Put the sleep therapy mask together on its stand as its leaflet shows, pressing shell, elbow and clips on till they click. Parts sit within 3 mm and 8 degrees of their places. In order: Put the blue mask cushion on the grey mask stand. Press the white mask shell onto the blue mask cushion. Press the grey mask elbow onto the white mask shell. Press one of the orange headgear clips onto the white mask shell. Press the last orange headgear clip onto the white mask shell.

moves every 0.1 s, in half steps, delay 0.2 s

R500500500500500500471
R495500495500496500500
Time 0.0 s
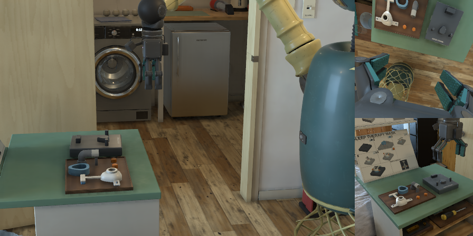C517 R482611700501600500489500599112e559516784

R487502491500488500500
R473508480500474500500
R455512467500460500500
R436516456500446500500e428544476
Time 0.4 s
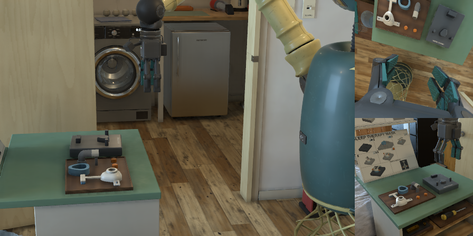C517 R480612698501600500479500598083e555518783

R425520446500434500500e416556469
R419526443500428502500e415564461
R416528442500426502500e418566456
R418528441500426502500e421568453
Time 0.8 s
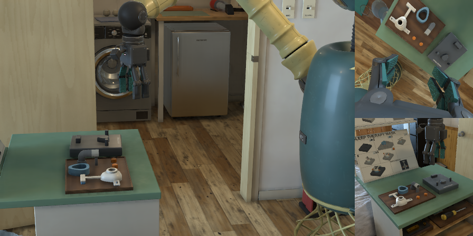C517 R466615689501600500443500582083e543525778

R418532441500426500500
R419538443500428500500
R421544445499430502500
R426552448499434502500e442576446
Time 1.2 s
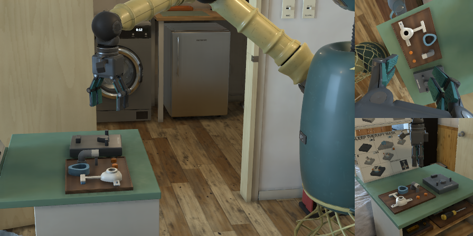C517 R447623675502600501406501534083e523544764

R433562452500440502500e448576447
R446568462500452502500e459568456
R465568473499468502500
R480554486499482502500
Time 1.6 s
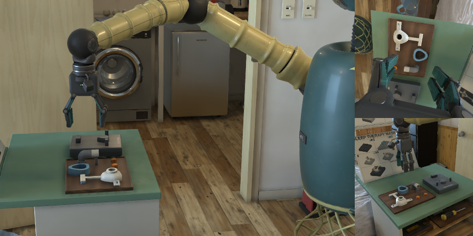C517 R432636665501600501400502491083e511560752

R493536496
R500518498
hold
R500500500
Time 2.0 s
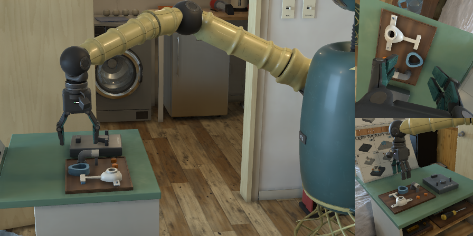C517 R430644663501600501402501483083e509565750

hold
R500500500500500502489
R500504500
R498510500
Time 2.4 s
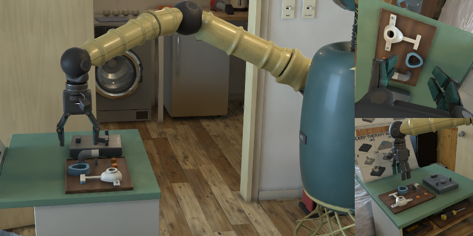C517 R430645663500600501401500483079e509565750

R496526501
R497544503
R499558502e486530503
R498562500
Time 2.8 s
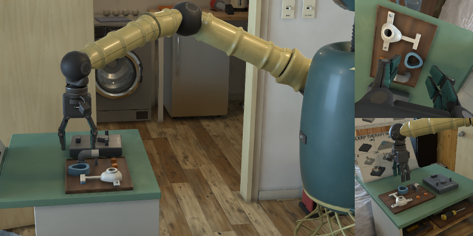C517 R429650663500600501401500483072e508567750

R498558500
R502548500
R502534500
R500524500
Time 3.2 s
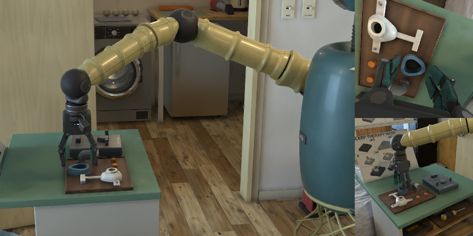C517 R429662664500600501401500483072e505573750

R500514500
hold
hold
R500500500500500500483
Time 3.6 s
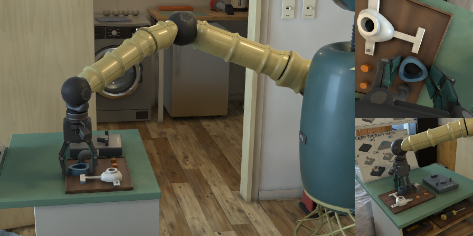C517 R429666664500600501401500483072e505574750

hold
hold
hold
hold
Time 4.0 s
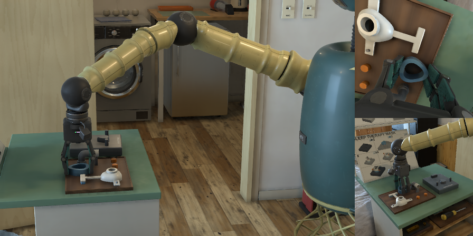C517 R429666664500600501401500483059e505574750

hold
R500488500
R500474500
R503452503e506484509
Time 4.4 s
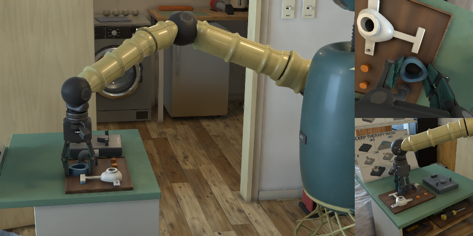C517 R429665664500600501401500483057e505574750

R504434507
R505430519
R508442533
R510466551500502498500
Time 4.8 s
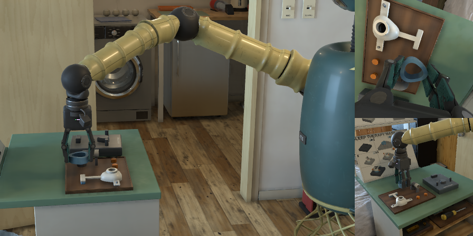C517 R429653666499600501401500483057e507568753

R512488567e513486563
R516498585500502500500e517488578
R519498598500504500500e523486589
R521498604e528486592
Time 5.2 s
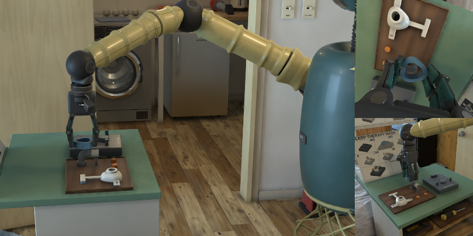C517 R431649677500600500401500484057e510564761

R521498606500504500500e530488590
R521500606e533492589
R521498604501504498500e534496584
R518498594e532498573
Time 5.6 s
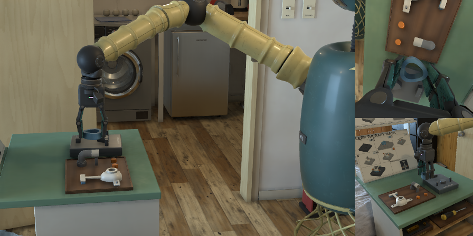C517 R436649700499600500401499487057e516561781

R514500577e528498559
R511500553502502500500e520498540
R507500531
R505500513
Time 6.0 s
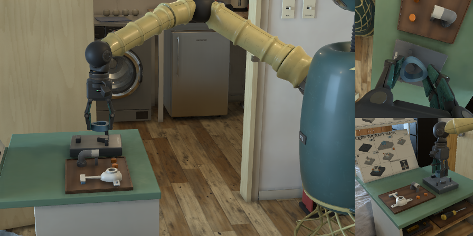C517 R439649719500600500401500489057e523560799

hold
hold
hold
hold
R502508500
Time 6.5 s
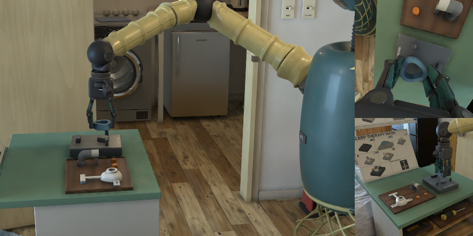C517 R440649721500600501401500489057e524560801

R502518500
R502528501
R502534500
R502534500
R502528500
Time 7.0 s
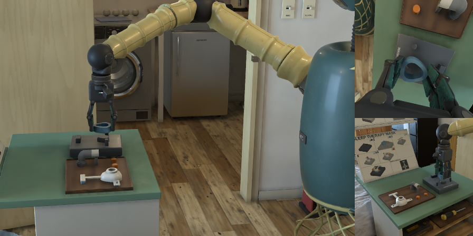C517 R440653722500600501401500489057e523562801

R502520500
R500518500498500500514
Re497512505
R500502500
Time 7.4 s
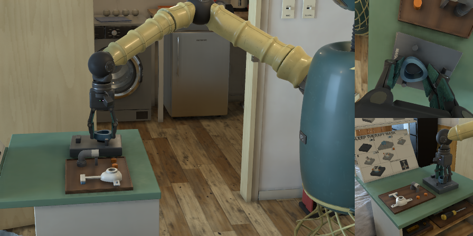C517 R441659721500600501401500489057e522564801

hold
hold
hold
hold
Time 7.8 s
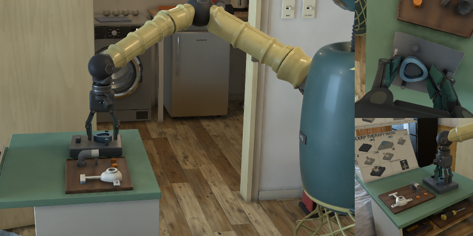C517 R440660721500600500401500489071e522565801

R500488500
R501476498
R502470493500502500500
R504470483502506500500
R507474459502516500500
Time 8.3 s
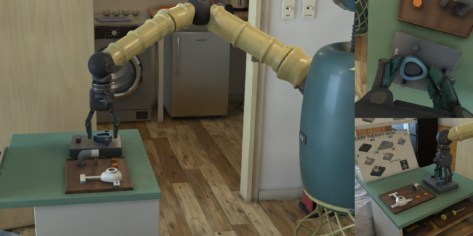C517 R441657721500600500401500489071e523563801

R513482433500526500500e490480457
R518488411500536500500e484480442
R521492396500542500500e484474426
R523494388500544500500e484474415
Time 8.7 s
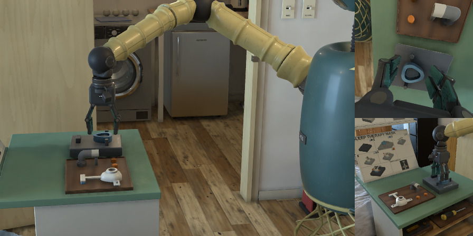C517 R443652711500600501400500504071e521558792

R524494385498546500500e487474413
R523496388498546500500e489476410
R523498388500544500481e490480408
R523500388500544500500e494484405
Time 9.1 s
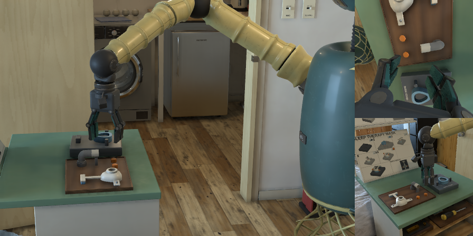C517 R447651690501600501406500533071e519554777

R523500390498544500500e496486406
R521500400498540500500e500488416
R517500416498534500500e501490426
R513500441500524500500e502496448
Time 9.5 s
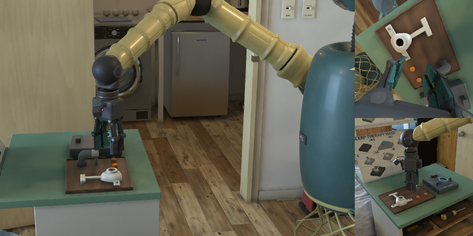C517 R453651664501600501424500565052e518549752

R508500465500514500500
R503500485498506500500
hold
hold
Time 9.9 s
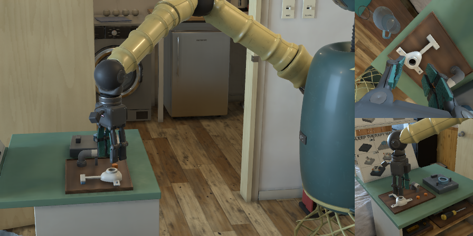C517 R455651653501600501435500576052e518549744

hold
R501510498500500500490
R501522498
R501536498
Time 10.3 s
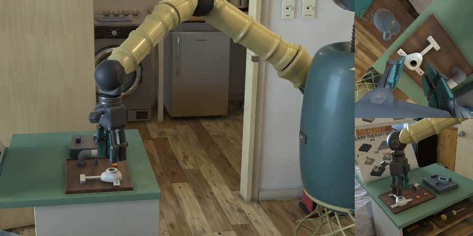C517 R455651652501600500436500576052e518549744

R500542498
R500536498
R500522500
R502510500
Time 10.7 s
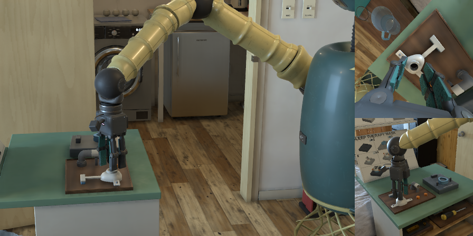C517 R455659652501600500436501576042e516552742

hold
hold
R500500500500500500460
R500500500500500500460
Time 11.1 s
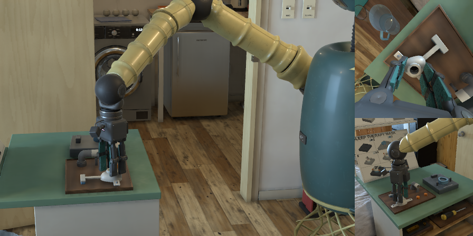C517 R455661652501600500436500577042e516552742

R500500500500500500460
R500502500500500500490
R500502500500500502490
R500502500500500502490
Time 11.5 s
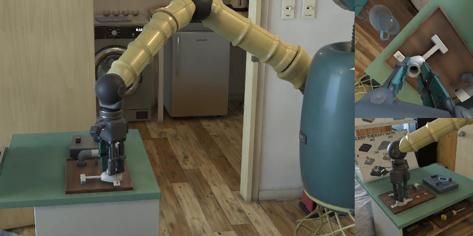C517 R455661652501600500436501577028e516552742

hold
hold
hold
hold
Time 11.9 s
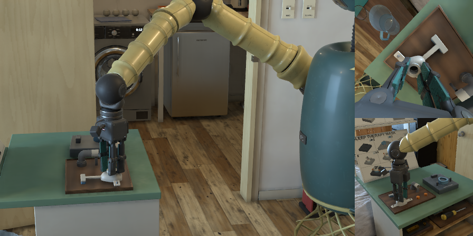C517 R455661652500600500436500576028e516552742

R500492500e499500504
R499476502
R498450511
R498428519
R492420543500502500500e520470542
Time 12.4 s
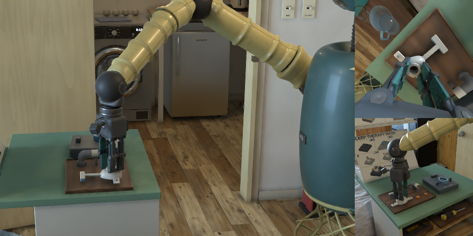C517 R455658652500600500436500576028e516551743

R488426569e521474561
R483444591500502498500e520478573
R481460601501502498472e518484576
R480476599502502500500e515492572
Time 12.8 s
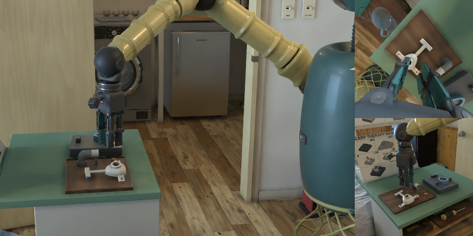C517 R452641666500600500437500577018e522544756

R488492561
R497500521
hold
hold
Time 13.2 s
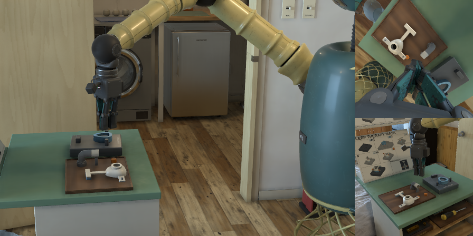C517 R449638680500600500437500578000e524543766

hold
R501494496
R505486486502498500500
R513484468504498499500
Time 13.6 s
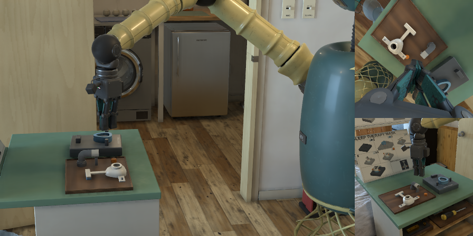C517 R450638680500600500437500578000e524542766

R521488450504496499500
R524498435506494499500
R526508430506494501540e492502440
R524528437506496501540
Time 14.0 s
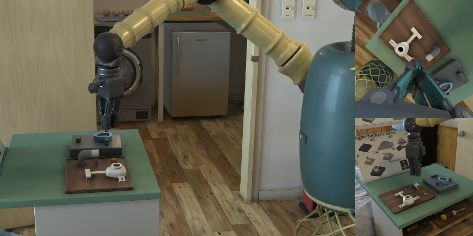C517 R453635670501600504435498576000e524540757

R518546455506496499540
R510556473506498499540
R506558484504498499500
R504544493502498500500
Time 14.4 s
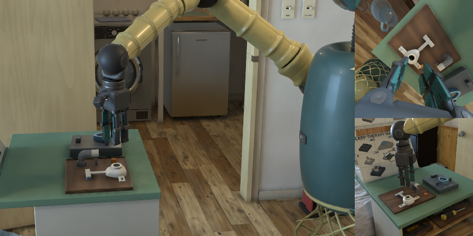C517 R457642660501600508433495574047e523542748

R502526500502500500500
R500510502
R500504500
Re497504505
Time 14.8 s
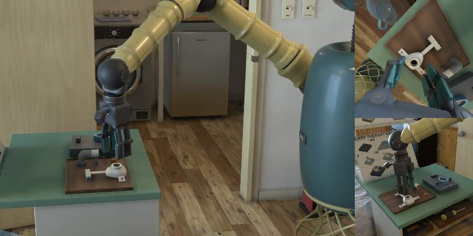C517 R458650659502599510433494574052e520545743

hold
hold
R500508500500500502490
R500516500501500504500
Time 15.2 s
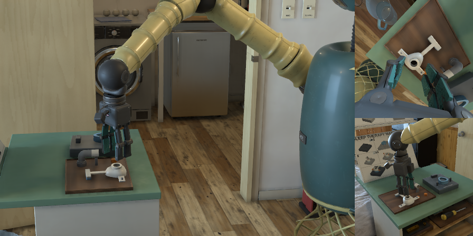C517 R458650659502599510433494574052e520546744

R502520501499498506500
R502518501499498506500
R502516501
R500516500
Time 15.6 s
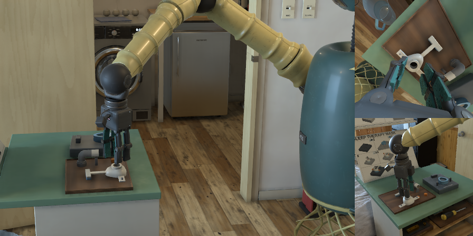C517 R458654659498599510432491573042e520545743

R498520500
R499522502
R500520502e493512504
R500514502
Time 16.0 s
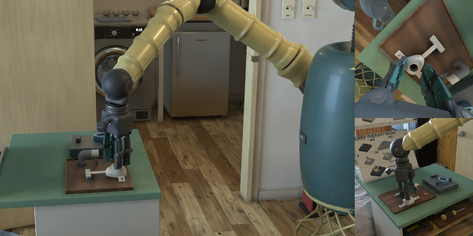C517 R458659660498599510432491573042e519547742

R500508502
hold
hold
R500498500500500500460
